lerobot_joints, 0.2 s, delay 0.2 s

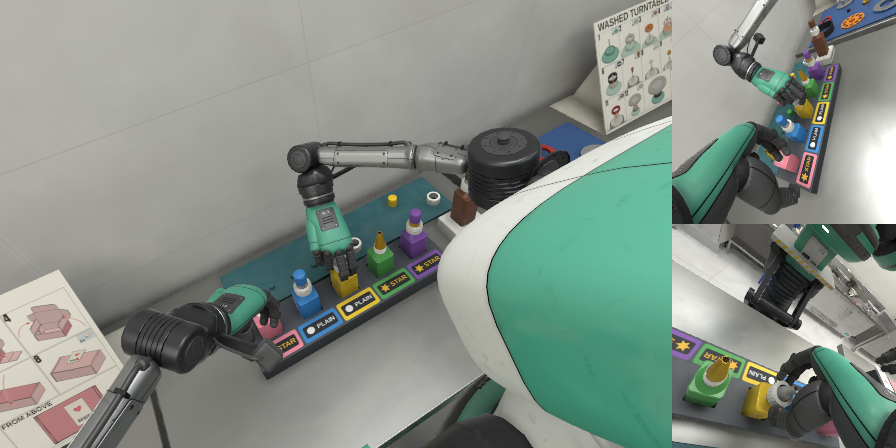R joints 85 2 -94 42 117 -103 -126, 481 -3 126, -1 1 -100, -97 22 1, 35, tips 15 21 124, 24 72 125, 6 71 125, -10 40 66, -22 40 59. L joints 103 88 -102 137 84 -51 5, 371 197 215, 0 0 -100, -70 71 0, 40, tips 14 -20 124, 24 -74 125, 6 -75 126, -10 -40 66, -21 -39 60. Torso joints 286. Base. Camera 45 194 776, 61 -27 -74, -50 -86 -10
{"right_j1.pos": 85.4, "right_j2.pos": 2.0, "right_j3.pos": -93.8, "right_j4.pos": 41.9, "right_j5.pos": 117.3, "right_j6.pos": -102.7, "right_j7.pos": -126.0, "right_grip.pos": 37, "right_thumb_x.pos": 15.2, "right_thumb_y.pos": 21.5, "right_thumb_z.pos": 124.1, "right_index_x.pos": 24.2, "right_index_y.pos": 72.1, "right_index_z.pos": 125.1, "right_middle_x.pos": 6.4, "right_middle_y.pos": 71.3, "right_middle_z.pos": 125.1, "right_ring_x.pos": -10.0, "right_ring_y.pos": 40.4, "right_ring_z.pos": 66.1, "right_little_x.pos": -21.5, "right_little_y.pos": 39.6, "right_little_z.pos": 59.1, "left_j1.pos": 103.1, "left_j2.pos": 87.9, "left_j3.pos": -101.9, "left_j4.pos": 137.5, "left_j5.pos": 84.3, "left_j6.pos": -50.5, "left_j7.pos": 5.3, "left_grip.pos": 41, "left_thumb_x.pos": 14.4, "left_thumb_y.pos": -19.7, "left_thumb_z.pos": 124.3, "left_index_x.pos": 23.9, "left_index_y.pos": -74.1, "left_index_z.pos": 125.2, "left_middle_x.pos": 5.8, "left_middle_y.pos": -74.8, "left_middle_z.pos": 125.8, "left_ring_x.pos": -9.7, "left_ring_y.pos": -40.3, "left_ring_z.pos": 66.2, "left_little_x.pos": -21.5, "left_little_y.pos": -38.9, "left_little_z.pos": 59.6, "t1.pos": 285.6, "forward.pos": 0.0, "left.pos": 0.0, "turn_left.pos": 0.0}

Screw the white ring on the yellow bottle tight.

{"right_j1.pos": 84.9, "right_j2.pos": 7.9, "right_j3.pos": -92.2, "right_j4.pos": 49.5, "right_j5.pos": 118.9, "right_j6.pos": -95.6, "right_j7.pos": -113.1, "right_grip.pos": 29, "right_thumb_x.pos": 15.2, "right_thumb_y.pos": 24.4, "right_thumb_z.pos": 124.1, "right_index_x.pos": 24.2, "right_index_y.pos": 67.2, "right_index_z.pos": 125.1, "right_middle_x.pos": 6.4, "right_middle_y.pos": 67.9, "right_middle_z.pos": 125.1, "right_ring_x.pos": -10.0, "right_ring_y.pos": 40.5, "right_ring_z.pos": 65.7, "right_little_x.pos": -20.9, "right_little_y.pos": 39.6, "right_little_z.pos": 58.6, "left_j1.pos": 103.2, "left_j2.pos": 87.7, "left_j3.pos": -101.8, "left_j4.pos": 137.5, "left_j5.pos": 84.3, "left_j6.pos": -50.6, "left_j7.pos": 5.6, "left_grip.pos": 41, "left_thumb_x.pos": 14.5, "left_thumb_y.pos": -19.7, "left_thumb_z.pos": 124.3, "left_index_x.pos": 23.9, "left_index_y.pos": -74.3, "left_index_z.pos": 125.1, "left_middle_x.pos": 5.8, "left_middle_y.pos": -75.0, "left_middle_z.pos": 125.7, "left_ring_x.pos": -9.8, "left_ring_y.pos": -40.4, "left_ring_z.pos": 66.3, "left_little_x.pos": -20.9, "left_little_y.pos": -38.9, "left_little_z.pos": 59.2, "t1.pos": 285.3, "forward.pos": 0.0, "left.pos": 0.0, "turn_left.pos": 0.0}
